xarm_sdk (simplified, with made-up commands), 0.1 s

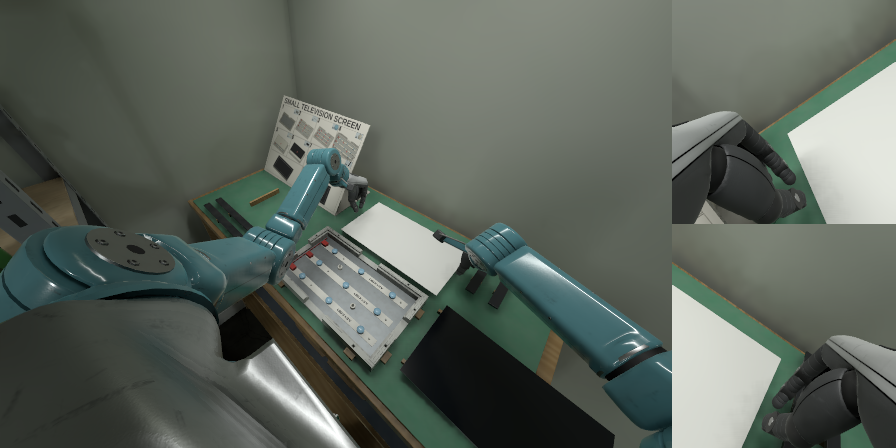R 608 92 58, 2 14 -99, 100 -7 1, 1, tips 15 35 124, 16 59 125, 6 44 74. L 607 436 59, 3 -14 -99, -100 -7 -2, 2, tips 15 -35 124, 16 -59 125, 6 -44 75. Base. Head 45 43. Camera 124 58 554, 52 51 -69, 71 -71 0
right.set_servo_cartesian([607.5, 91.6, 57.9, 179.3, -7.9, 85.9])
right.set_gripper_position(11)
right.move_thumb(15.3, 35.0, 124.3)
right.move_index(16.0, 58.7, 125.2)
right.move_middle(6.4, 43.8, 74.4)
left.set_servo_cartesian([607.0, 436.4, 58.5, -179.1, -8.0, -85.9])
left.set_gripper_position(13)
left.move_thumb(15.1, -34.6, 124.5)
left.move_index(15.7, -58.7, 125.5)
left.move_middle(6.2, -43.5, 74.7)
base.move(0.0, 0.0, 0.0)
head.move(44.9, 43.3)

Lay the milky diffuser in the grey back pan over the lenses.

right.set_servo_cartesian([606.1, 91.6, 52.9, 179.3, -7.9, 85.9])
right.set_gripper_position(9)
right.move_thumb(15.4, 35.1, 124.3)
right.move_index(16.1, 59.0, 125.0)
right.move_middle(6.3, 43.7, 74.4)
left.set_servo_cartesian([607.7, 435.7, 53.5, -179.1, -7.9, -85.9])
left.set_gripper_position(16)
left.move_thumb(14.9, -34.9, 124.9)
left.move_index(15.8, -58.4, 125.6)
left.move_middle(6.1, -43.4, 74.7)
base.move(0.1, 0.1, 0.0)
